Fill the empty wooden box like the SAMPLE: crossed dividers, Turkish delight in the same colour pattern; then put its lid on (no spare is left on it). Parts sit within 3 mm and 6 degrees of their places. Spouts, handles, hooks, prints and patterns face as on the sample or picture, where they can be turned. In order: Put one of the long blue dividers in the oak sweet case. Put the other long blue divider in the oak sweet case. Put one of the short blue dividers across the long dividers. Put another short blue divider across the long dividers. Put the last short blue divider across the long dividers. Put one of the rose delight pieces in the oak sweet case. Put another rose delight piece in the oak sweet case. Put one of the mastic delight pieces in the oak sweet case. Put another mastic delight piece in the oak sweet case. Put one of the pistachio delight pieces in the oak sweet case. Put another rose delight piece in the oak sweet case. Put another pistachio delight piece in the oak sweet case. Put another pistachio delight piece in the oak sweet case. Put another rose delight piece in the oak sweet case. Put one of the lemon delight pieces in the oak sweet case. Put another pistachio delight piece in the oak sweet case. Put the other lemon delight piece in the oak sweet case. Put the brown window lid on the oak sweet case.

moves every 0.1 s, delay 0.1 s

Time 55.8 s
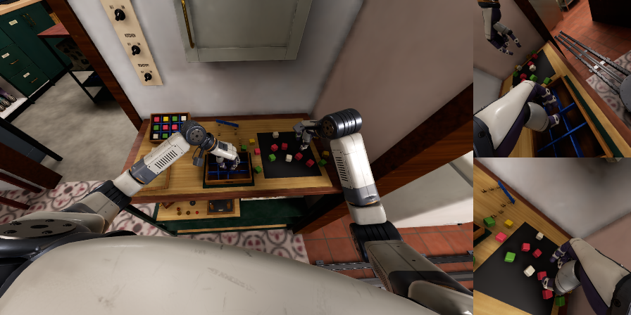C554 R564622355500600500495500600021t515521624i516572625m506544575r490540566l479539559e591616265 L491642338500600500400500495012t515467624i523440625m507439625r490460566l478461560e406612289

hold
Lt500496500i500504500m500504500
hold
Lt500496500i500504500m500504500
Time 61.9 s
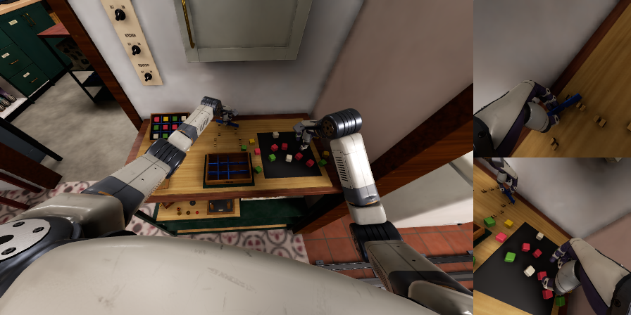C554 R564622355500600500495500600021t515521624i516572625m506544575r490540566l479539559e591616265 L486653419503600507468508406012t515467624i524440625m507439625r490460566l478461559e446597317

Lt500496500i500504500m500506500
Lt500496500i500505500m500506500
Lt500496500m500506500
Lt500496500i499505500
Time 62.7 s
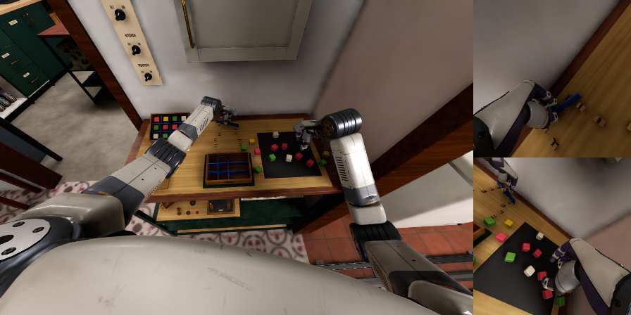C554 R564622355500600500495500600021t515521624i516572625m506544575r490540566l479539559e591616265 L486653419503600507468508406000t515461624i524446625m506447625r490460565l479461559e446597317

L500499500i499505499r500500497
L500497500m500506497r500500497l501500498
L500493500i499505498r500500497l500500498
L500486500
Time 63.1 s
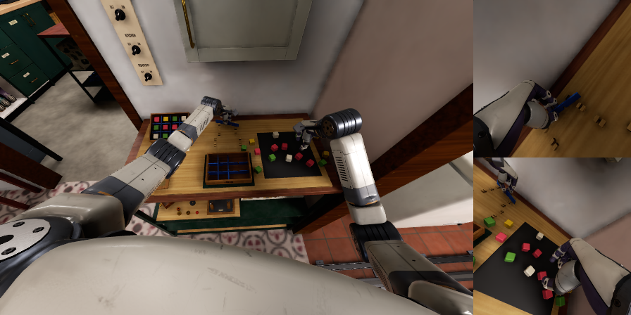C554 R564622355500600500495500600021t515521624i516572625m506544575r490540566l479539559e591616265 L486652419503600507468508406000t515461624i524446626m507448626r490460561l479460556e446597317

L500480499500501500500r500500497l500500498
L501475494500503500500
L502473486500506500500r500499497l500499498
L505478473500512500500
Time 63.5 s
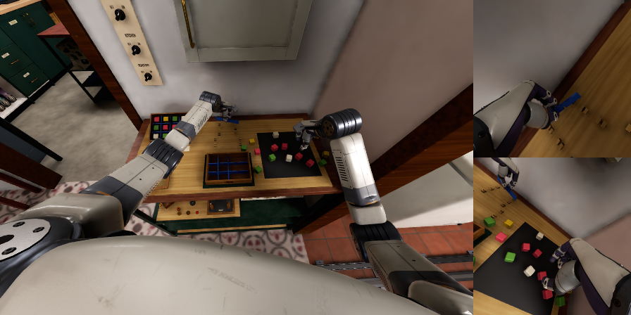C554 R564622355500600500495500600021t515521624i516572625m506544575r490540566l479539559e591616265 L486644417503600507465508407000t515461624i524447625m507448626r491460558l479460553e441598316

L508484462500517500500
L509491454500520500500r499499499l500499499
L510493453500521500500
L510495453499522500500
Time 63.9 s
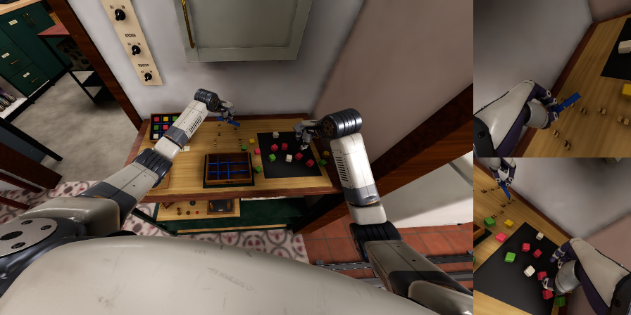C554 R564622355500600500495500600021t515521624i516572625m506544575r490540566l479539559e591616265 L489638402504600507445508417000t515461624i524447625m507448626r490459557l478459552e431606309

L510496454499522499500i499504499r500498499
L510498453499521499500
L510499453499521500500
L510499453499521500500
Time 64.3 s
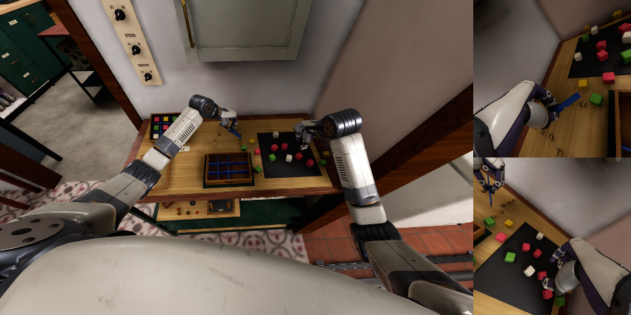C554 R564622355500600500495500600021t515521624i516572625m506544575r490540566l479539559e591616265 L493637384506600505424508435000t515461624i524446625m507448625r490457556l478458551e423609302

L510500453499521500500
L510501453499522499500
L510502454500522499500
L510502454500521499500
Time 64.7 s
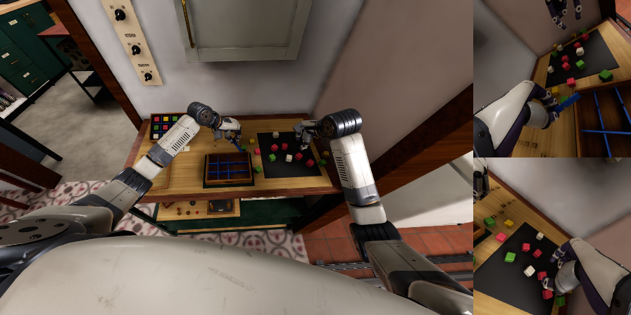C554 R564622355500600500495500600021t515521624i516572625m506544575r490540566l479539559e591616265 L497636366508600503409508460000t515461624i524446625m507448625r490457556l478458551e417611298

L509503455499520500500
L508504460499520500500
L507505468499518500500
L505506479500512500500
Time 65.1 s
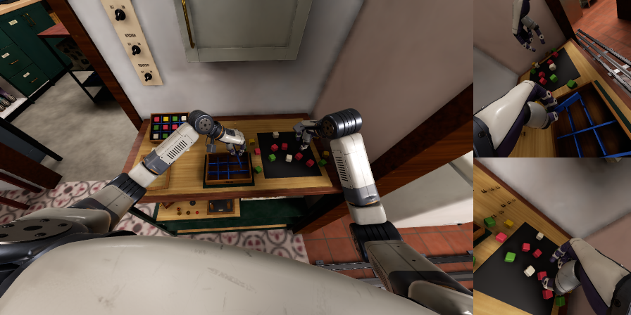C554 R564622355500600500495500600021t515521624i516572625m506544575r490540566l479539559e591616265 L501638349508600501401508486000t515461624i524446625m507448625r490457556l478458551e415612295

L503505487500506500500
L501503494
L501501498499501500500
hold
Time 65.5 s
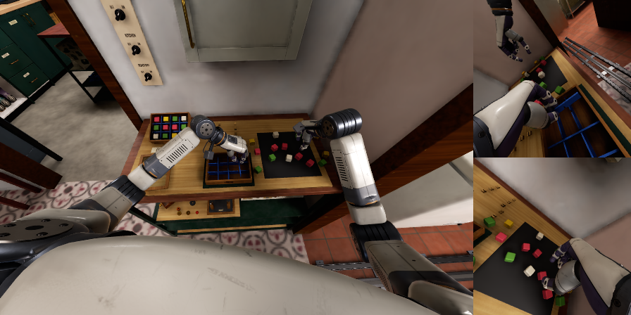C554 R564622355500600500495500600021t515521624i516572625m506544575r490540566l479539559e591616265 L502639344508600501401508494000t515461624i524446625m507448625r490457556l478458551e414613294

hold
hold
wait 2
L500502500501502500500
L500504501502504500500
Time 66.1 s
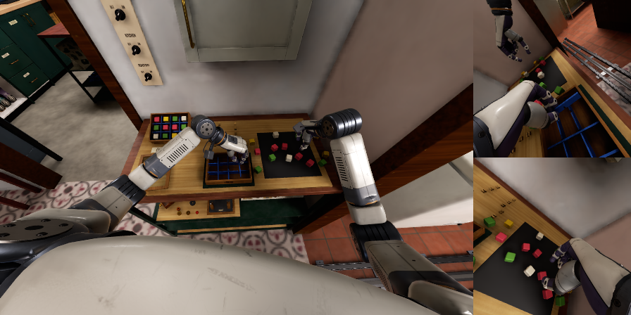C554 R564622355500600500495500600021t515521624i516572625m506544575r490540566l479539559e591616265 L502639344508600500400508495000t515461624i524446625m507448625r490457556l478458551e415613294

L500505501503505500500
L501505501502504500500
L500506500502503500500
L500506499502501500500
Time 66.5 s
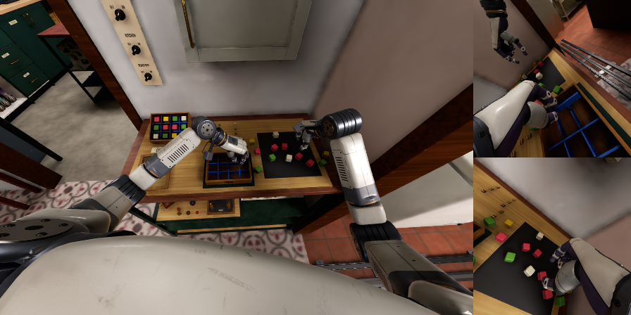C554 R564622355500600500495500600021t515521624i516572625m506544575r490540566l479539559e591616265 L502641344508600502400508501000t515461624i524446625m507448625r490457556l478458551e415613294

L500505497
L500502495
L500501496
L500501498499500500500
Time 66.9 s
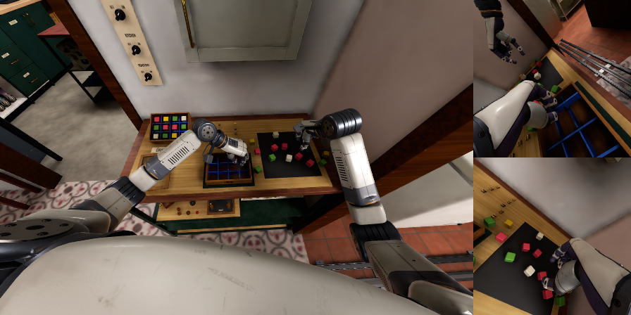C554 R564622355500600500495500600021t515521624i516572625m506544575r490540566l479539559e591616265 L502643343508600504400508501000t515461624i524446625m507448625r490457556l478458551e414613293

L501503499497500500500
L501503500496501500500
L500504501496501500500
L500504502496500500500
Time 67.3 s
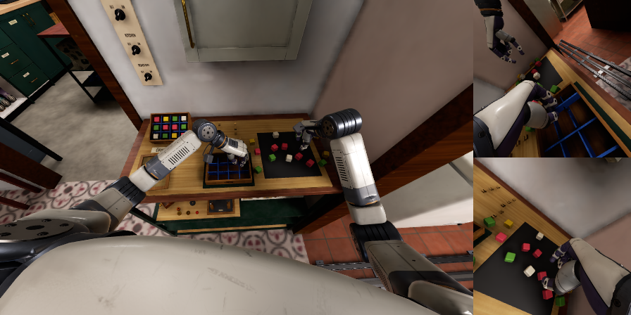C554 R564622354500600500495500600021t515521624i516572625m506544575r490540566l479539559e591616265 L502644343508600501400508502000t514461624i524446625m507448625r490457556l478458551e415613293

hold
hold
hold
L500502500501500501500
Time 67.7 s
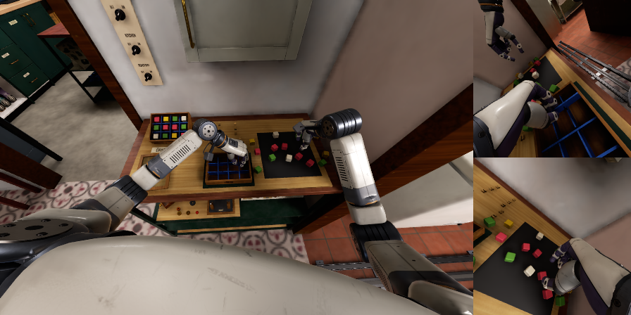C554 R564622355500600500495500600021t515521624i516572625m506544575r490540566l479539559e591616265 L502645344508600498400508501000t515461624i524446625m507448625r490457556l478458551e416613294

L500504500501500502500
L501505500501500502500
L501505500501500502500
L501506500
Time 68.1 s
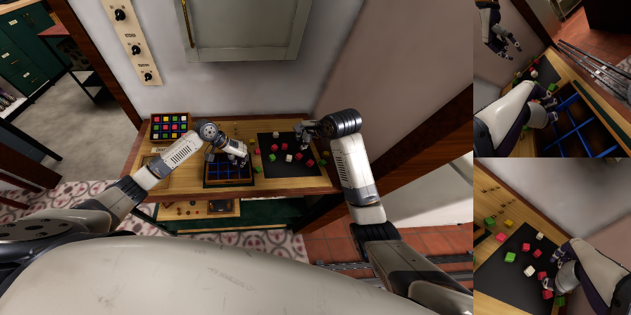C554 R564622355500600500495500600021t515521624i516572625m506544575r490540566l479539559e591616265 L502646344506600499400506501000t515461624i524446625m507448625r490457556l478458551e416614294

L500507500501500501500
L500507500
L500507500
L500506500
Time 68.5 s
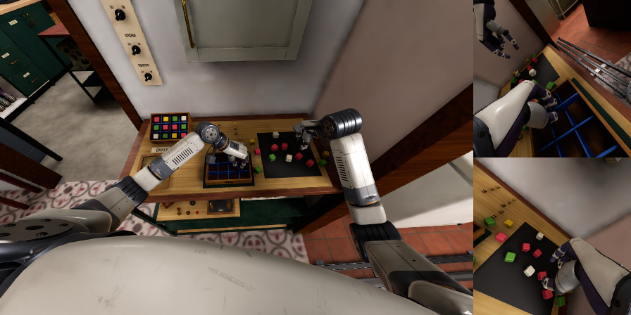C554 R564622355500600500495500600021t515521624i516572625m506544575r490540566l479539559e591616265 L502649344505600500400505501000t515461624i524446625m507448625r490457556l478458551e416614294

L500506500
L500506500
L500506500
L500506500
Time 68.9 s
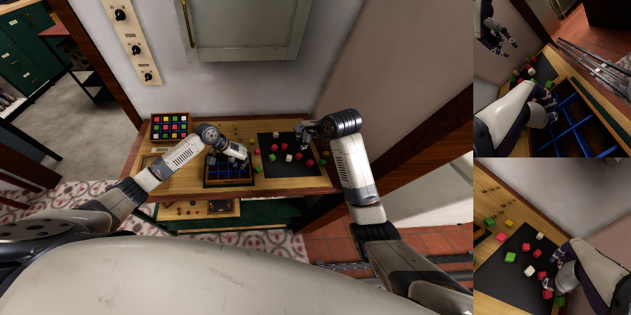C554 R564622355500600500495500600021t515521624i516572625m506544575r490540566l479539559e591616265 L502650344505600500400505501000t515461624i524447625m507448625r490457556l478458551e417615293

L500506500t500493498i499503499m499504499
L500504500t500498499i500501499m500501499
Lt500501500i500499500m500499500
Lt500503500i500497500m500497500
